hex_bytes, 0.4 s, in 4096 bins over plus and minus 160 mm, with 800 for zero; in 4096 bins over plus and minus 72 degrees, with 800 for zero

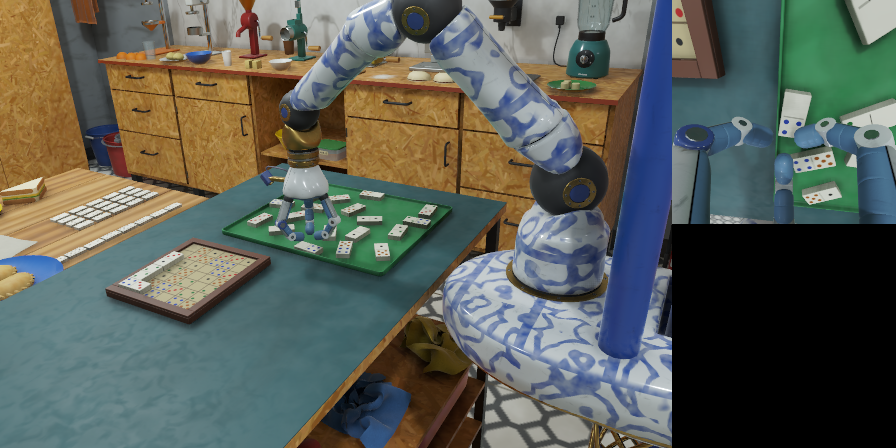R -75 505 1030, 1 100 -8, 86 3 51, 23, tips 0 -20 132, 17 10 132, -17 10 132. Base. Camera 546, -2 42 91, 100 5 0

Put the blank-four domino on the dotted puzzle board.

80D8238187EB82984EC408007A280785B82C8027B383180D800800800
